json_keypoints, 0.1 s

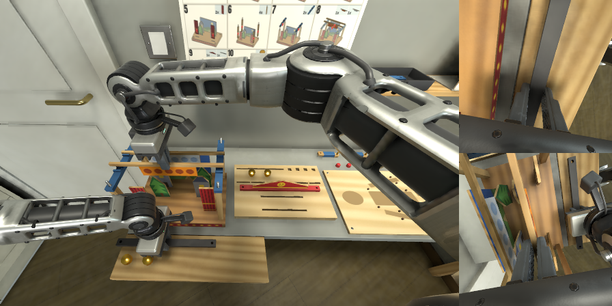R 428 118 242, 0 0 -100, -99 13 0, 7. L 304 156 34, 0 0 -100, -99 13 0, 19. Base. Head -7 47. Camera 119 -9 593, 68 -8 -73, -12 -99 0
{"right": {"points": [428.3, 117.6, 362.3, 441.7, 116.1, 242.3, 415.0, 119.7, 242.4]}, "left": {"points": [303.5, 156.0, 154.1, 284.2, 158.5, 34.0, 322.9, 153.3, 34.1]}, "base": [0.0, 0.0, 0.000], "head": [-0.121, 0.821]}

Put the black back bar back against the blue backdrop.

{"right": {"points": [428.6, 116.9, 358.1, 439.0, 116.1, 238.1, 419.1, 118.7, 238.0]}, "left": {"points": [303.5, 156.1, 154.1, 288.2, 158.0, 34.1, 318.8, 153.9, 34.1]}, "base": [-0.1, 0.0, 0.000]}
